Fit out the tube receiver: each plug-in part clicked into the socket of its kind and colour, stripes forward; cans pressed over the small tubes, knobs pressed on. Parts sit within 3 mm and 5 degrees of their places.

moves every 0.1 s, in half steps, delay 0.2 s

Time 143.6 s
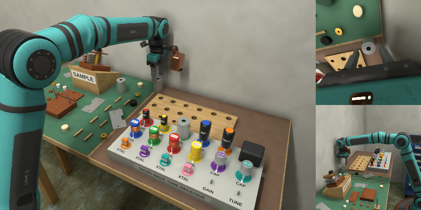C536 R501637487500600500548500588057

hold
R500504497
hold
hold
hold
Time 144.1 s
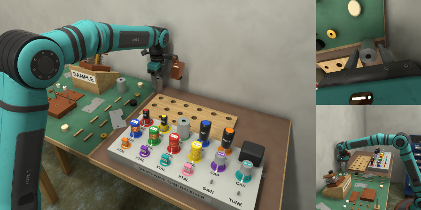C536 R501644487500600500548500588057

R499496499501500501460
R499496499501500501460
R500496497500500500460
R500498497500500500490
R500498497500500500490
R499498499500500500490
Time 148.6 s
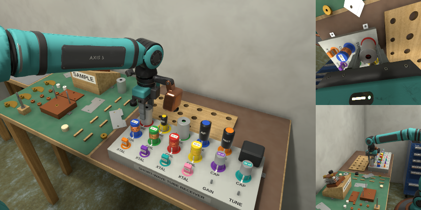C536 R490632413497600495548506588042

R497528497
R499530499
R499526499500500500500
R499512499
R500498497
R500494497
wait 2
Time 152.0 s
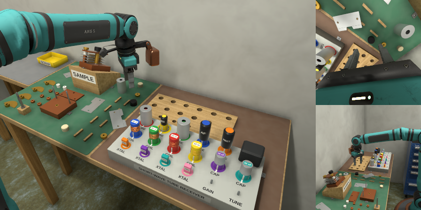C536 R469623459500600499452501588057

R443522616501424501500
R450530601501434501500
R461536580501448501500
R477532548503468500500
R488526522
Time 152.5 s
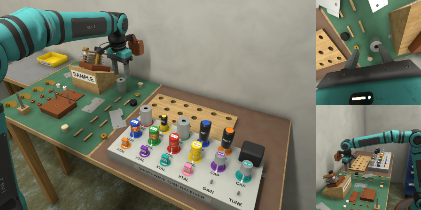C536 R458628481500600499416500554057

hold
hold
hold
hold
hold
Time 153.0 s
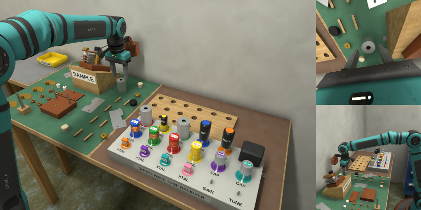C536 R457632485500600500412500548057

R500524500
R501550501
R501568501
R501564499
R500542497
hold
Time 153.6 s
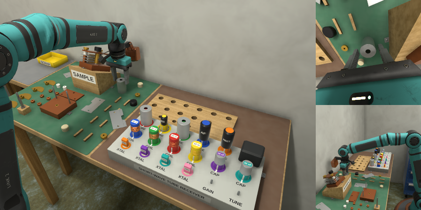C536 R457641485500600500412500548057

hold
hold
hold
R500496497500500500460
R500496497500500500460
R500496497500500500460
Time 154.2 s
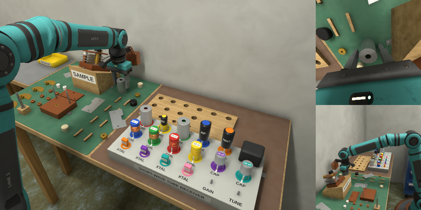C536 R457644485500600500412500548051

R500498497500500500490
R500498497500500500490
R500498497500500500490
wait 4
R501462496
R506428489
R522406462
R539410431
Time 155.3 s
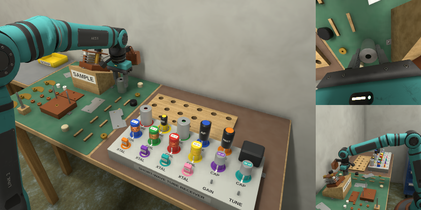C536 R457640485500600500412500548042

R557428403
R567442388
R571454384
R573460382
R571462381
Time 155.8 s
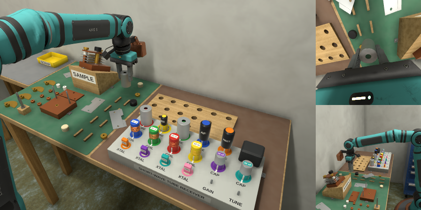C536 R468626467500600500413500548042

R573462380
R573462380
R573462380
R573464380
R573462380
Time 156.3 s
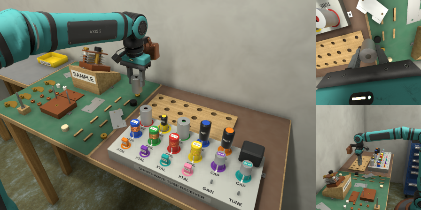C536 R484618441499600500412499548042

R573464380
R573464380
R573472380
R571482384
R558504402
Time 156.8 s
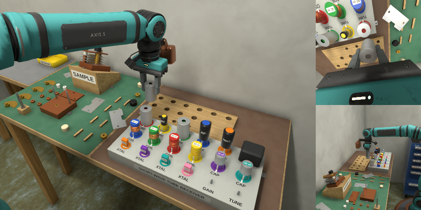C536 R498611419499600501413499548042

R544526427
R525532457
R513526479
R504514493
hold
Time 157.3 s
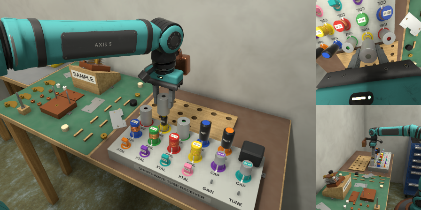C536 R507615404500600500413500548042

R497500500
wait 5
R497498500
hold
hold
R500522500501498501500
R501548499503498506500
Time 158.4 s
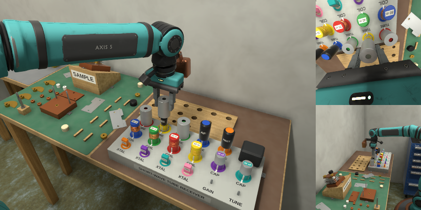C536 R507616405500600500412500548042

R503570497505500511500
R506574494508500514500
R504560496
R501542496504500507500
R496522501
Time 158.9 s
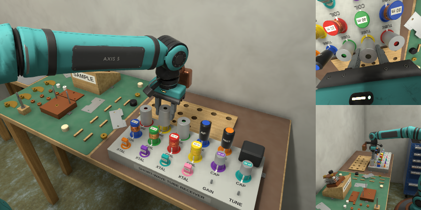C536 R508628404493600504412492548042

R491510503500500500500
R491506503499500499500
R493508501497500494500
R496510501494500491500
R496512501493500487500
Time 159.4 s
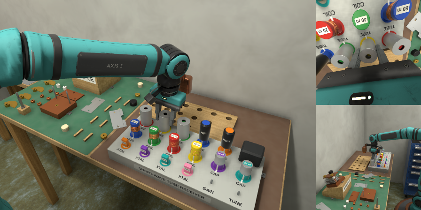C536 R507632404493600503412492548042

R496520501495500489500
R497528500
hold
hold
R499510499
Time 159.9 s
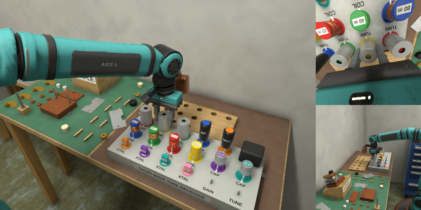C536 R507633405500600500412500548042

R499496499
R497494500
hold
hold
hold
R497494500500500500510
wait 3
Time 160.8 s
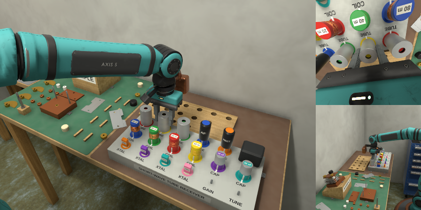C536 R506632405500600500412500548052

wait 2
R499462499
R500424500501500499500
R498388507507500496500
R495380518513500493500
R484406552519500490500
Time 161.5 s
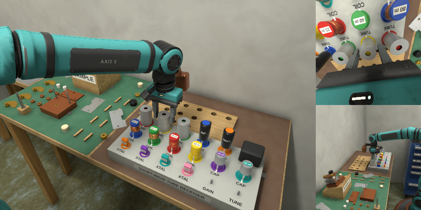C536 R506625405500600500412500548052

R472444589520500489500
R461488618520500489500
R460518631520500489500
R458534632520500489500
R457540631523500489500
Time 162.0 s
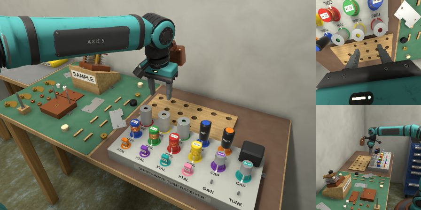C536 R502612420507599512412500548052

R457542631523500489500
R457544631523500489500
R457544631523500489500
R457544631523500489500
R458544629523500489500
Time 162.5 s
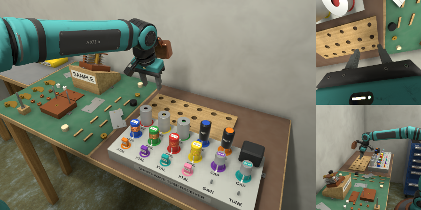C536 R494620447515595526412500548052

R460544631523500489500
R458544629521500488500
R458544629521500488500
R458546629521500490500
R461548624521500490500
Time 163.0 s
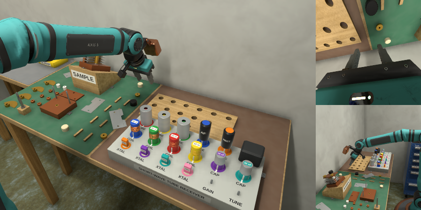C536 R486629473522589540412501548052

R467550604519500490500
R473550579514498492500
R484540546
R491528522
R497514506503500500500
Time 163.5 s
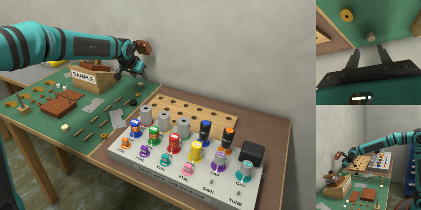C536 R479639496528582550412501548052

hold
hold
hold
hold
hold
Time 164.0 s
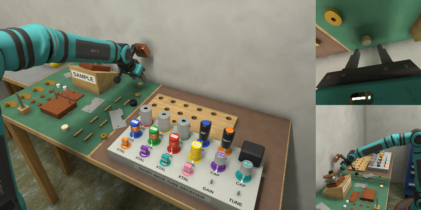C536 R478642498528581551412500548052

hold
R501498496
R503496494
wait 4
R503512500500500500490
R504526501
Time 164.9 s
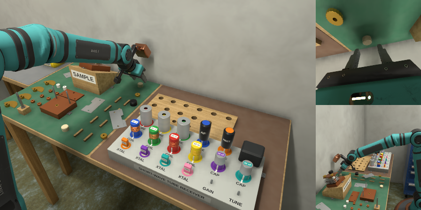C536 R479642497528581551412500548052

R504536501
R503532500
R501520499
hold
hold
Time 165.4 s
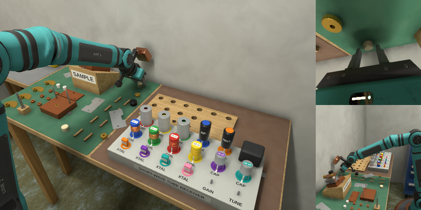C536 R479648498528581551412500548042

hold
hold
R500498497501500499460
R500496497501500499460
R500496497500500500466
hold
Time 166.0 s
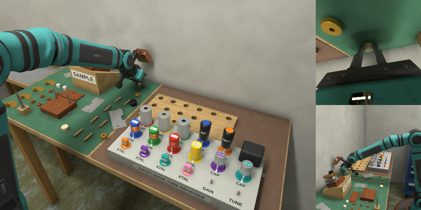C536 R480649498528581551412500548027

hold
hold
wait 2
R500458497
R502420493
R509380475
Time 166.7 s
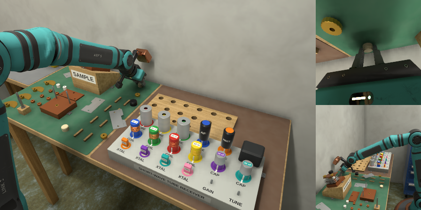C536 R480648498528581551412500548026

R521370447
R537392406
R550422371
R559454348
R563472338
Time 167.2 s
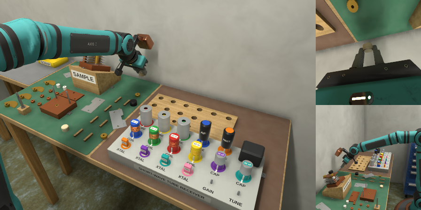C536 R485627485528581551412500548026

R563480336
R565484334
R563484336
R565484337
R565484334
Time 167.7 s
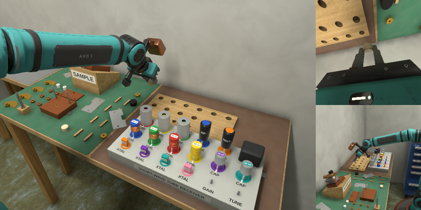C536 R498622452528581552412500547026

R565482334
R565482334
R565482334
R563484336
R563484336
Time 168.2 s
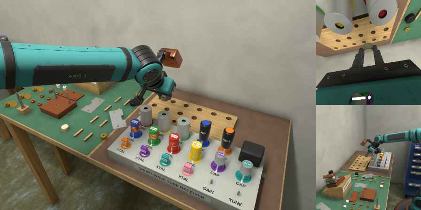C536 R511618419528581552412500547026

R565484337
R566484336
R566482336
R565484334
R565488334
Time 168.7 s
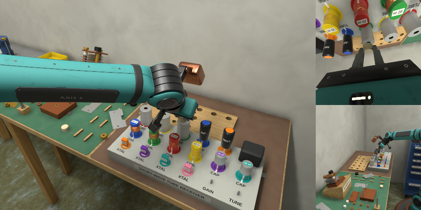C536 R526615382528581552412499547026

R563500338
R559534351
R550570374
R533590413
R518592449
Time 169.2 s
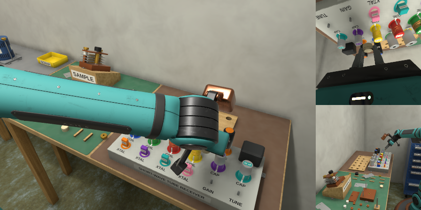C536 R537618354528581552412500547026

R506568477
R502544493
R499520499
hold
hold
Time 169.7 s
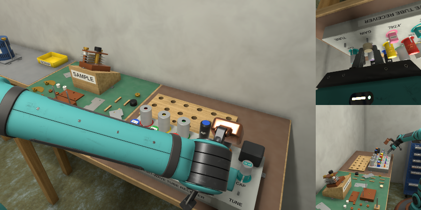C536 R539632348528581552412500548026

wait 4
R496496501
hold
hold
R496498501
hold
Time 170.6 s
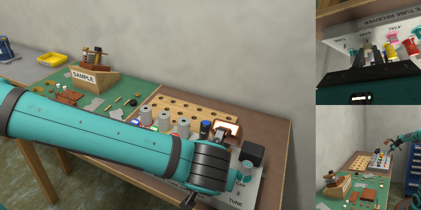C536 R539632348528581551412500548026

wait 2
R499500501
R500506503
R499516501
R499524501
R497534500
R497544500
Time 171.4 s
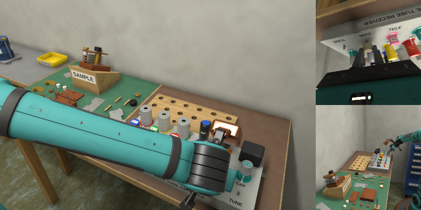C536 R539634349528581552412500548026

R497548500
R499544501497500503500
R500516503
R500504503
R500500503
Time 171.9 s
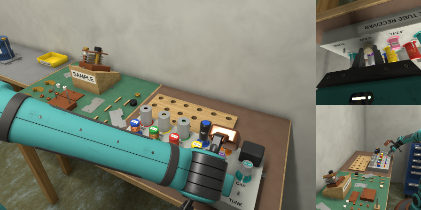C536 R539636348530580553412501548026

hold
hold
hold
R500488503
R500476503
R500470503
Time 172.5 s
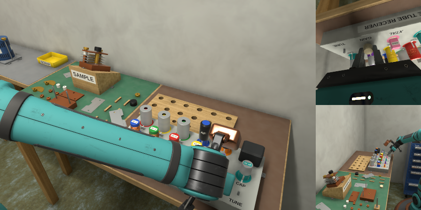C536 R539636348528581552412500548026

R500472503
hold
R497490500
hold
hold
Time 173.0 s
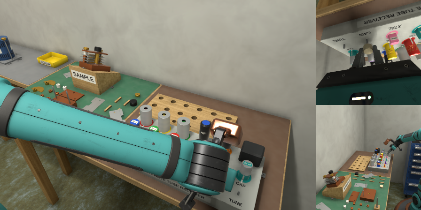C536 R539632349528581552412500548026

hold
R497502500
R497510500
R497518500
R497526500
R497538500
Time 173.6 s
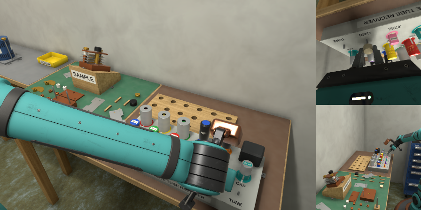C536 R539633349528581552412500548026

R497546500
R497548500
R497546500
R499526501
R497492503
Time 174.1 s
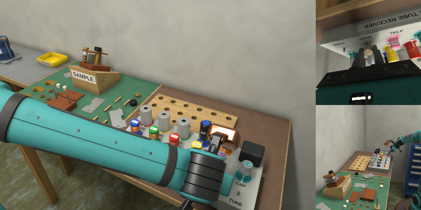C536 R539637348530580553412501548027

R499488504496500501500
hold
hold
hold
hold
